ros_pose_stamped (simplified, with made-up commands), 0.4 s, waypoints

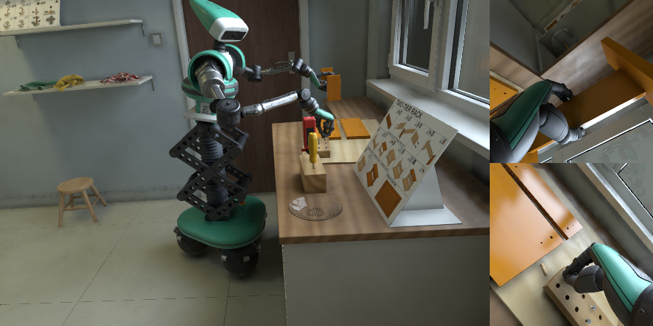R 566 -235 797, 0 0 -100, 94 33 0, 0, tips 15 43 124, 24 48 125, 6 49 124, -10 41 58, -22 41 53. L 635 338 944, 99 15 1, -1 -1 100, 54, tips 15 -12 124, 24 -80 125, 6 -81 125, -10 -43 56, -22 -42 51. Base. Camera 501 -1820 1291, -18 92 -36, 98 16 -9
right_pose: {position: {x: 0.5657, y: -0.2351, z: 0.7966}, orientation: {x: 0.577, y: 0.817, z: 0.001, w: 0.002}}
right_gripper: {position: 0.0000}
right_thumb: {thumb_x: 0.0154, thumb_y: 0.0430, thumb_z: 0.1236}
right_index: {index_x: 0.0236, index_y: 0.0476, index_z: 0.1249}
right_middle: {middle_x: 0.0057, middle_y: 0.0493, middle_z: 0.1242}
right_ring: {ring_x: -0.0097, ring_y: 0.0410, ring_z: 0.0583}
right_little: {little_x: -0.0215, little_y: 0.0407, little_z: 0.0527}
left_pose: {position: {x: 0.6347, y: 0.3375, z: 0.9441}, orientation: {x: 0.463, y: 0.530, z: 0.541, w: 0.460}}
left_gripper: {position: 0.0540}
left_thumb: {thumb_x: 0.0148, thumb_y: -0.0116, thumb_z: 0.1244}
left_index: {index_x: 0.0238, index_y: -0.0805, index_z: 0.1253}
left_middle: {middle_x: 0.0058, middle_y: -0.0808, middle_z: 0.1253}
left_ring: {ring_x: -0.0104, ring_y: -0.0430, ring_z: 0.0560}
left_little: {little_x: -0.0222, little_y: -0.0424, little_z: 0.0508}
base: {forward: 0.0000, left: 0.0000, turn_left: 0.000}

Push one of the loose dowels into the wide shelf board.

right_pose: {position: {x: 0.5659, y: -0.2350, z: 0.8005}, orientation: {x: 0.577, y: 0.817, z: 0.001, w: 0.003}}
right_thumb: {thumb_x: 0.0152, thumb_y: 0.0452, thumb_z: 0.1235}
right_index: {index_x: 0.0226, index_y: 0.0477, index_z: 0.1249}
right_middle: {middle_x: 0.0057, middle_y: 0.0475, middle_z: 0.1235}
right_ring: {ring_x: -0.0096, ring_y: 0.0417, ring_z: 0.0592}
right_little: {little_x: -0.0216, little_y: 0.0409, little_z: 0.0535}
left_pose: {position: {x: 0.6343, y: 0.3374, z: 0.9452}, orientation: {x: 0.463, y: 0.530, z: 0.542, w: 0.460}}
left_gripper: {position: 0.0390}
left_thumb: {thumb_x: 0.0170, thumb_y: -0.0407, thumb_z: 0.1192}
left_index: {index_x: 0.0221, index_y: -0.0636, index_z: 0.1232}
left_middle: {middle_x: 0.0058, middle_y: -0.0644, middle_z: 0.1208}
left_ring: {ring_x: -0.0107, ring_y: -0.0425, ring_z: 0.0559}
left_little: {little_x: -0.0217, little_y: -0.0419, little_z: 0.0511}
base: {forward: 0.0001, left: 0.0000, turn_left: 0.000}
